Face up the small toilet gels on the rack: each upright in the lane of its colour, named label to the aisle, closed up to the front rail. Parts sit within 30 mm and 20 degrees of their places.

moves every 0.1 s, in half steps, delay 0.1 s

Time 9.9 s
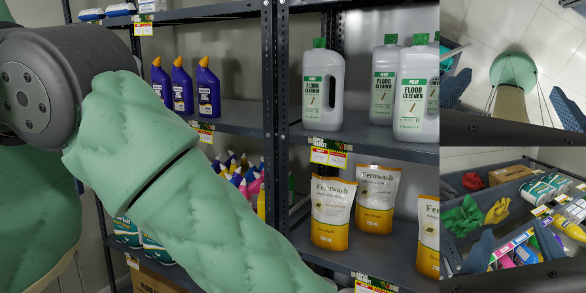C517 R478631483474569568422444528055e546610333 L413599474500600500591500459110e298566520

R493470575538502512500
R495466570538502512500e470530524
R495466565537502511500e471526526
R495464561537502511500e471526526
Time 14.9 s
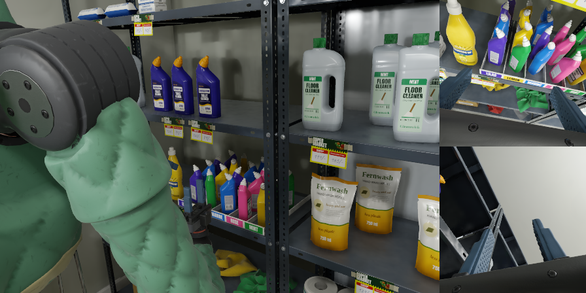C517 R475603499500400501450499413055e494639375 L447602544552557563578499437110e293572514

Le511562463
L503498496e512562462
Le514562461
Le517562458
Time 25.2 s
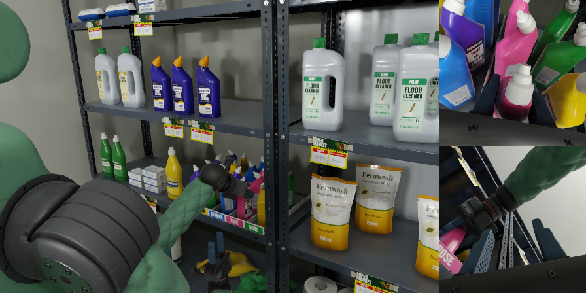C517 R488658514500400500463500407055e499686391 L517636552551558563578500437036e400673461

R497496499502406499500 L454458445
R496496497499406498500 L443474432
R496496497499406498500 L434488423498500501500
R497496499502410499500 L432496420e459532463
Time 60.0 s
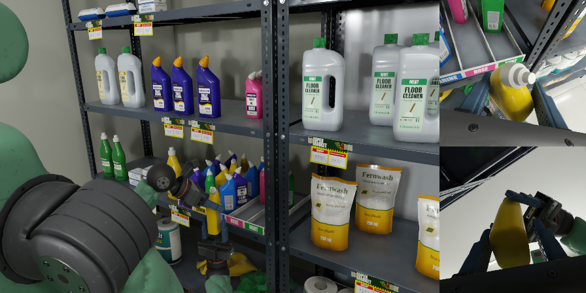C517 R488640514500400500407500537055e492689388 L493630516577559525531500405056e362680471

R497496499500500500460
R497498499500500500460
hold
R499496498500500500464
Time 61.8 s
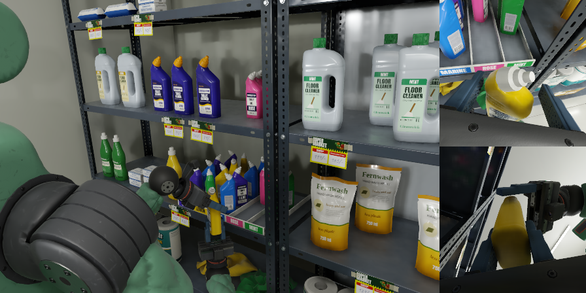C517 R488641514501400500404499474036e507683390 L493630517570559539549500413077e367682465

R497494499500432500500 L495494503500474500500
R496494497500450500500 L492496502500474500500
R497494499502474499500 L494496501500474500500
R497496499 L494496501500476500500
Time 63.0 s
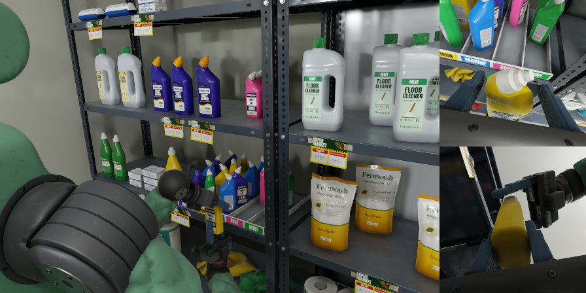C517 R488641514500400500437500422036e517678393 L491629518551558563578500437077e377684456

L499496498500500500460
L499498498500500500490
L497498499499500498490
R495496498499500498519 L497496499499500498490
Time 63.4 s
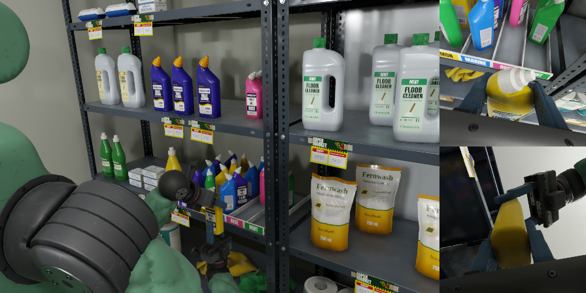C517 R488641514500400500437500422036e517678393 L491629518551559563578500437056e377684456

hold
R497496499
hold
R497514499 L497496499
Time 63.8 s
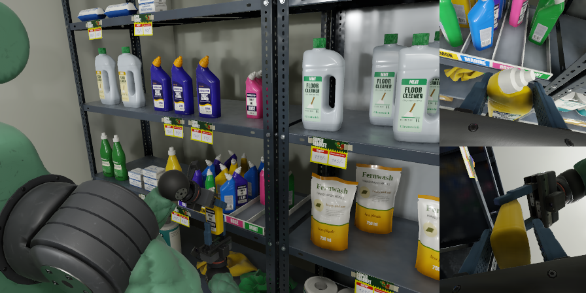C517 R488641514500400500437500422055e517678393 L491629518551559563578500437055e377684456

R497542499
R497568499
R496578497e474506520
R496560497
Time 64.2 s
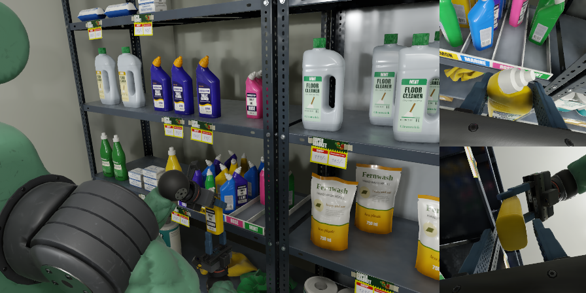C517 R488649514500400500437500422055e514679393 L491629518551559563578500437055e377684456

R499526498
hold
hold
hold
hold
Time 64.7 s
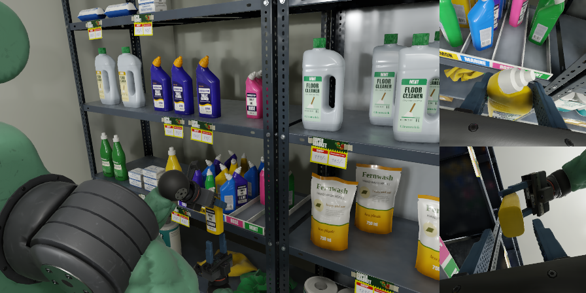C517 R488658514500400500437500422055e512679395 L491629518551559563578500437055e377684456

L506494512
L518492527
L532490545
R497498499 L541490558
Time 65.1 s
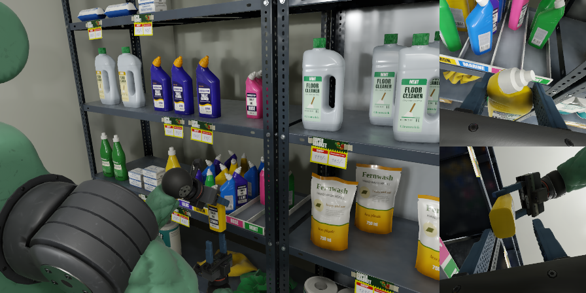C517 R488657514500400500437500422055e512679395 L493629521551559563578500437055e379683458

L550488571
L556492579
L560498584
L560504584502500499500
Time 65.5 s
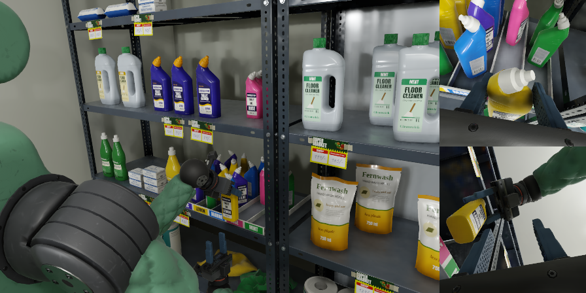C517 R488658514500400500437500422055e512679395 L504628536551559563578500437055e387676465

L559510582
L557518581
L550522569500500500500
L542522557
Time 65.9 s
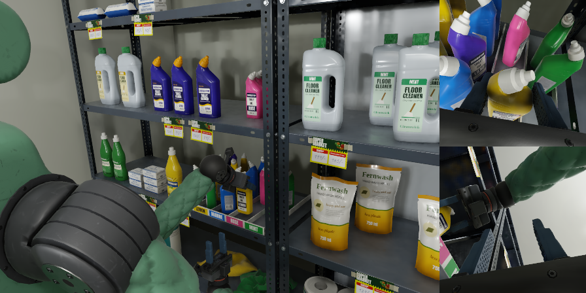C517 R488658514500400500437500422055e512679395 L519632556551558563578500437055e396668473

L531520543
L520516530500500500500e512480519
L510510515
L500504504500500500514
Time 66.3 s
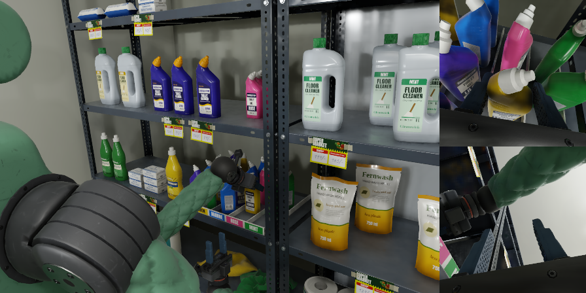C517 R488658514500400500437500422055e512679394 L526636564551559563578500437055e400664476

L496500497
hold
hold
hold
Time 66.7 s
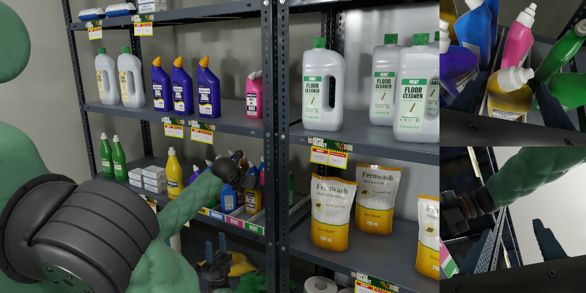C517 R488658514500400500437500422055e512679394 L526637565551559563578500437069e400663477

hold
hold
hold
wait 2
L486494485500496500500
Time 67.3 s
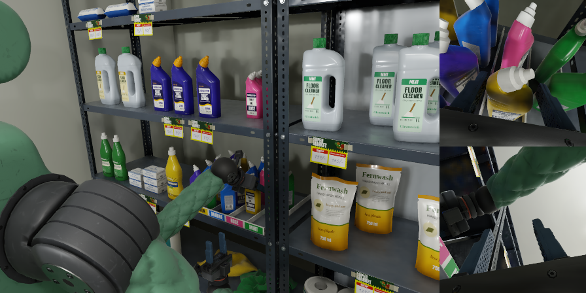C517 R488658514500400500437500422055e512679395 L526637565551559563578500437069e400664477

L476490470500494500500
L469488457
L470492450
L488496446500504500500
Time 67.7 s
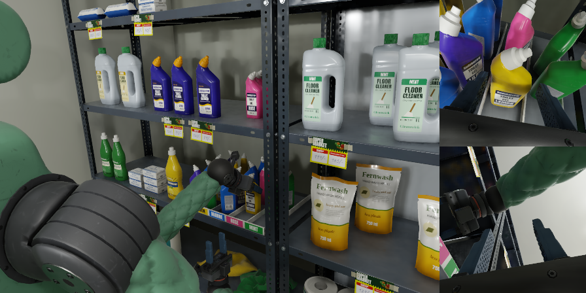C517 R488658514500400500437500422055e512679394 L522636559549559564579500439069e398667474

L511498443500508500503
L533502445500512500500
L544502449500514500500
L543502460500512500500
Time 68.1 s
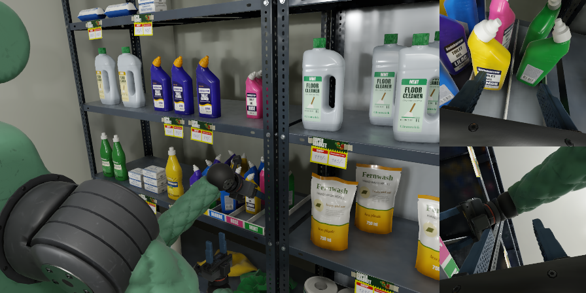C517 R488658514500400500437500422055e512679395 L525637546553559561575500434072e398670469

L535500471500510500500
L519500484
L504498494
hold
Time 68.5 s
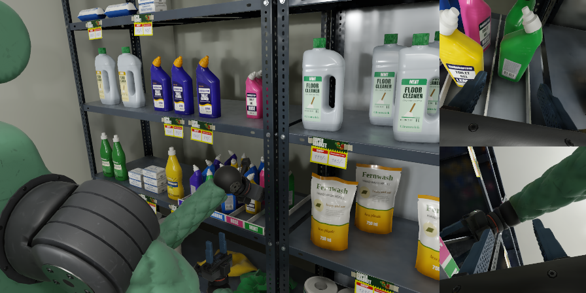C517 R488658514500400500437500422055e512679395 L532637541556559558571500430072e401669467

hold
L509490509503506496500
L522484520505512493500
L536480536508512489500e508474534
L546484546510508488500e517470534
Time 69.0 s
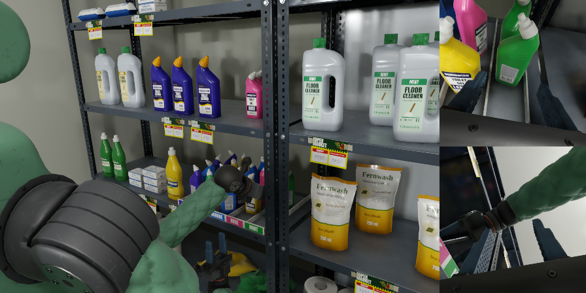C517 R488658514500400500437500422055e512679395 L534636544560556556568500427072e401668469

L549494552510502488500e524470526
L549502552510500488500
L541508542509498491500
L531510529505498493500
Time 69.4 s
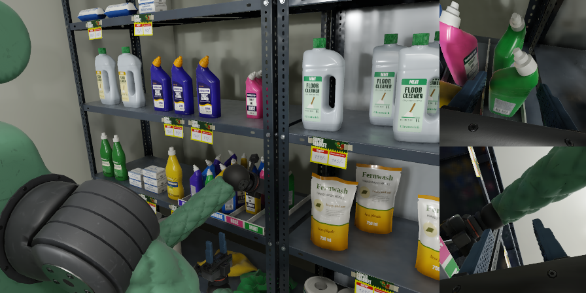C517 R488658514500400500437500422055e512679395 L545636554566548558566500425072e405663474

L515508512
L502500504502500499500
L497496499502500499500
L497496499502500499460
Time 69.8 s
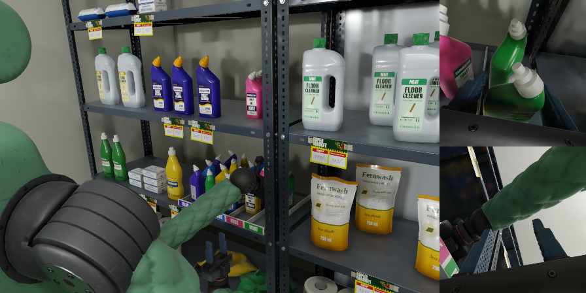C517 R488658514500400500437500422055e512679395 L550638558567544560567500425072e407661475

L497496499500500500460
L497496499500500500460
L497496499500500500460
R497496499500502500500 L496494497500500500490
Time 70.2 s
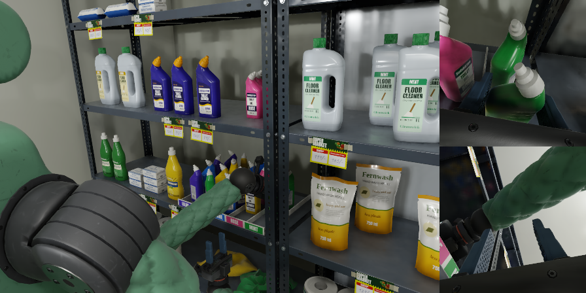C517 R488658514500400500437500422055e512679395 L549638559567544560567500425056e407661475

R497496499500516500500 L489486488500500500490
R497496499500532500500 L479476477502502499490
R497496499500540500500 L463468463
R497496499500538500500 L451464451499502498500
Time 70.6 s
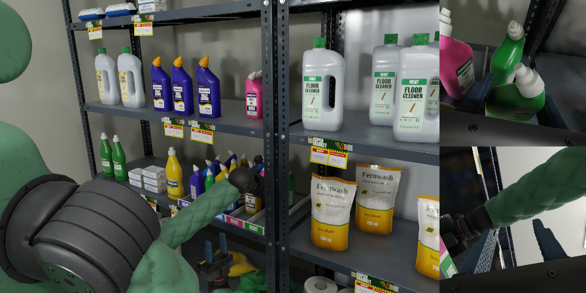C517 R488658514500400500428500431055e510681394 L548636556567544560566500425056e406662474

R499498498500524500500 L439462441499502498500
L428466438
L419476438
L411482435
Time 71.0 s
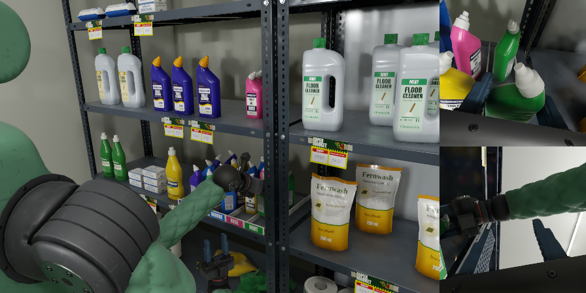C517 R488658514500400500417500445055e507682393 L535629545568543559565500424056e398669470

R497496499 L406490438500498500500e436540476
L404494439
L405498445
L408502446500498500500
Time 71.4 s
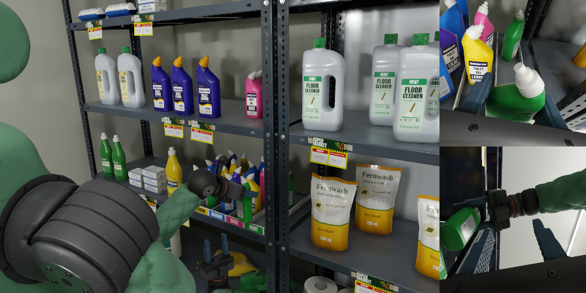C517 R488658514500400500417500445055e507682393 L519627533568543559566500425056e384678464

L417504455
L426504461
L443502471
L458502479
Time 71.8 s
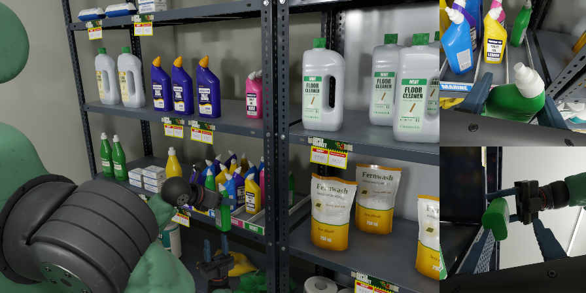C517 R488658514500400500417500445055e507682393 L499628522567543560567500425056e371685457

L477500489
hold
hold
hold
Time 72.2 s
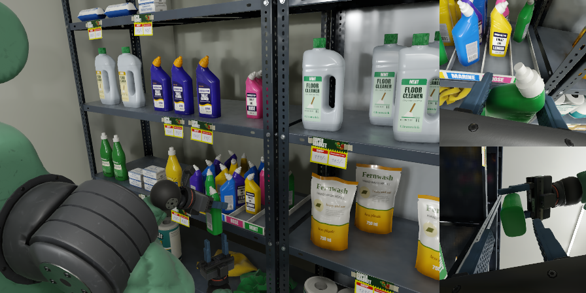C517 R488658514500400500417500445055e507682393 L493629519567544560567500425056e366687455

R496460497
R496422497
R498414496e525488501
R499430498
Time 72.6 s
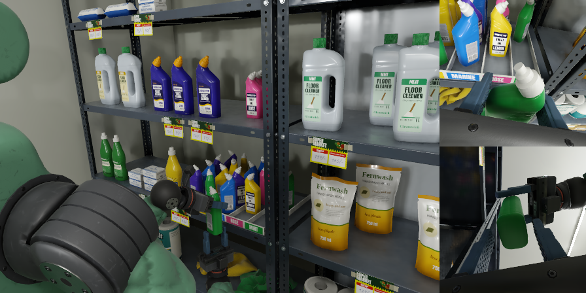C517 R488648514500400500417500445055e509682392 L493629519567543560567500425056e366687455

R497458499
R497484499
hold
R497496499500500500460
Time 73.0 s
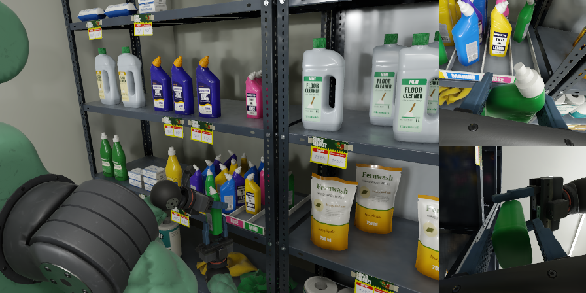C517 R488641514500400500417500445055e512681391 L493629519567544560567500425056e366687455

R496498497500500500460
R496498497502500499460
R497498499500500500490
R497498499500500500490 L497496499500500500522
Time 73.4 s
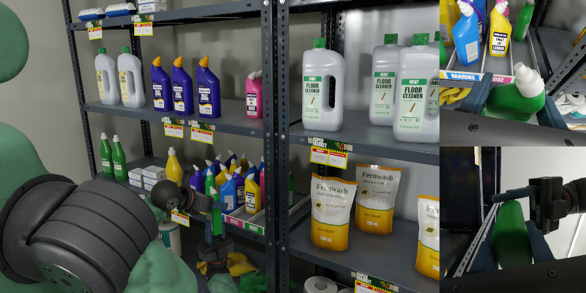C517 R488641514500400500417500445037e512681391 L493629519567543560567500425056e366687455

R497498499500500500490
hold
hold
R497494499500504500500
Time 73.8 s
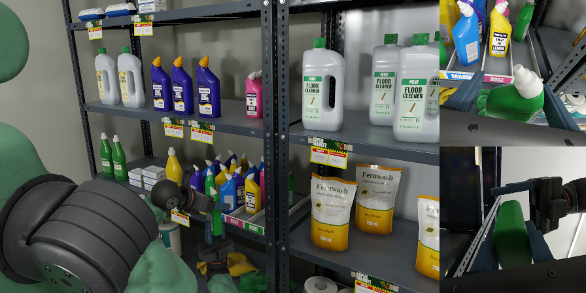C517 R488641514500400500417500444036e512681391 L493629519567544560567500425078e366687455

R497494499500522500500 L495498498496494502500
R497494499500546500500 L494498496494488505500
R499496498500574500500 L494496496493484508500
R497496499500594500500 L492496497489480510500
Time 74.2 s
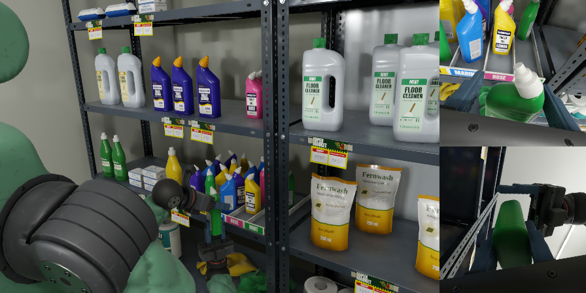C517 R488641514500400500406500466036e509682390 L493629519563547562571500429078e369687454

R497496499500602500500e429526498 L489498496489476510500
R497494499500604500500 L489498496489476510500
R499496498500606500500 L491496496490480507500
R497496499500604500500 L494496496492486506500
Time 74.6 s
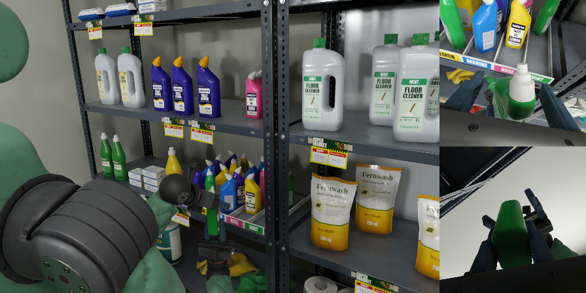C517 R488641514499400500408500540036e494688388 L491629519548556567581500442078e378686451

R497496499500604500500 L495496498
R497496499501604502500e412512513
R497496499501604502500
R497496499500606500500
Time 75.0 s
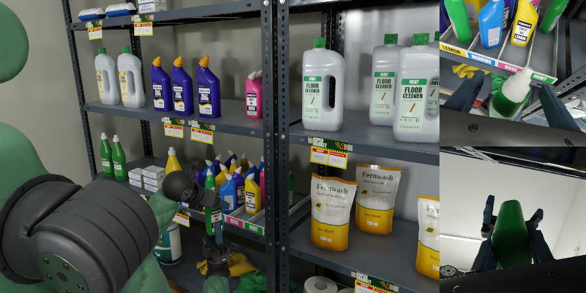C517 R488641514500400500463500593036e475693389 L491629518544559568584500445078e383685450

R497496499500604500500
R497496499501602502500e420494527
R497496499501582502500e463494519
R499494498500558500500e490496512
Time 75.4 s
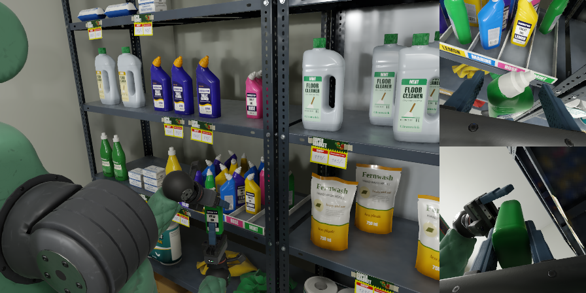C517 R488641514500400500536500593036e455693392 L491629518544559568584500445078e383685450

R501494497500532500500
hold
hold
R497496499 L499498498500498500460
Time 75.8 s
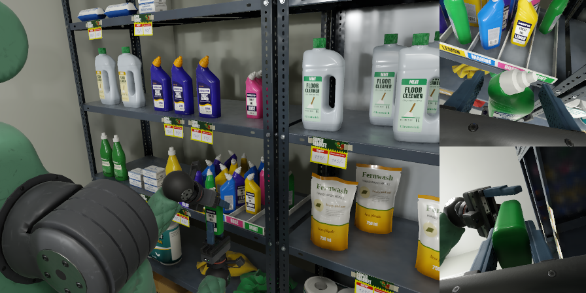C517 R488641514500400500554500584036e453693393 L491629518544559568584500445078e383685450

L499498498500498500460
L499496498500500500460
L497496499
hold
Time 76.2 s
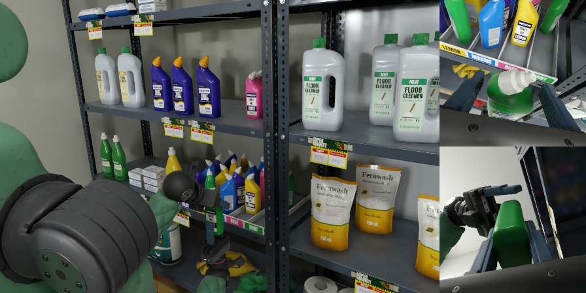C517 R488641514500400500554500584036e453693393 L491629518544559568584500446078e383684450

hold
L498498496500500500460
L497498499500500500490
R499496498500500500519 L497498499500500500490
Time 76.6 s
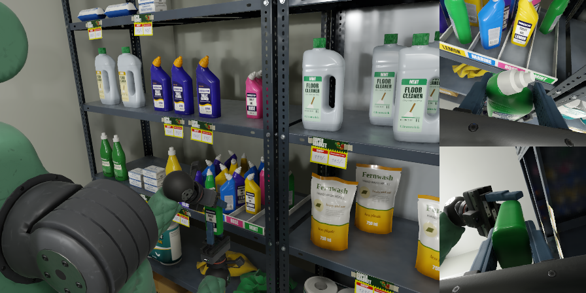C517 R488641514500400500554500584036e453693393 L491629518544559568584500446056e383684450

L497496499500500500490
hold
R499496498 L499496498502500499490
R499502498 L499496498502500499490
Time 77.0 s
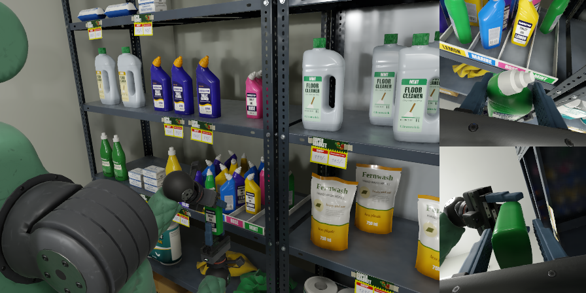C517 R488641514500400500554500584055e453693393 L491629519544559568584500446055e383685450

R497528499 L496496497500500500490
R497556499
R499574498 L499496498
R499574498
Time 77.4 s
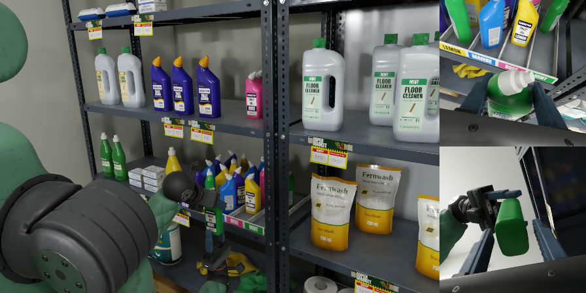C517 R488649514500400500554500584055e453693393 L491629518544559568584500446055e383685450

R499544498
R497514499
hold
hold
L509492513502502499500
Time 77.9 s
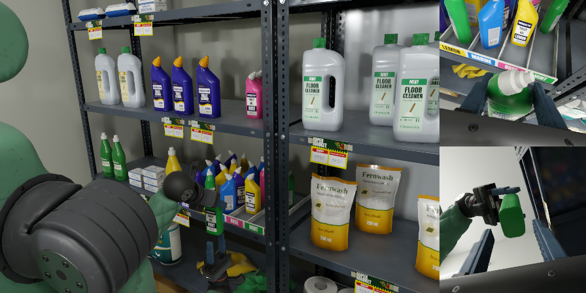C517 R488658514500400500554500584055e454692394 L491629518544559568584500446055e383685450

L523488531e512486532
R499498498 L536484549503504496500
L545482562504506496500
L551482570505508497500
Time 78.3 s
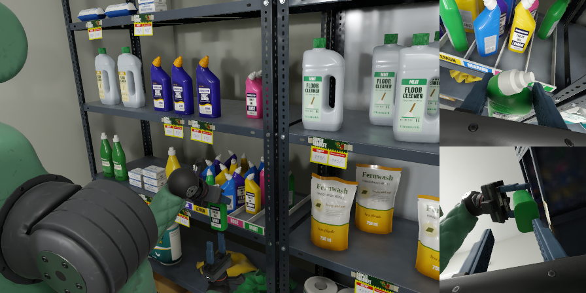C517 R488658514500400500554500584055e454692394 L496628525546558568583500444055e385682455

L556486575505508497500
L554496571504506496500
L548506563503506496500
L533520548500506500500
